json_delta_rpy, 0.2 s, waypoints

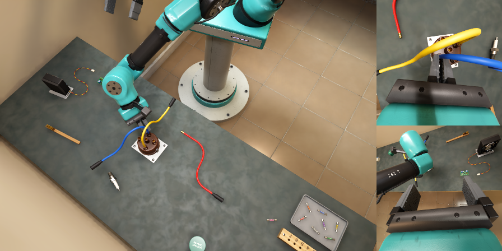R 465 -252 301, 81 -1 -59, -13 -98 -16, 94. L 752 -78 86, 36 52 -78, 83 -56 1, 5. Camera 1033 207 938, -37 -15 -92, -34 94 -2

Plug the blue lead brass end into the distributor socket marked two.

{"right": {"position": {"x": 0.4, "y": 0.0, "z": -0.2}}, "left": {"position": {"x": 0.1, "y": 2.1, "z": -8.3}, "rotation": {"roll": -0.8, "pitch": 1.1, "yaw": 0.4}, "grip": 0.00}}
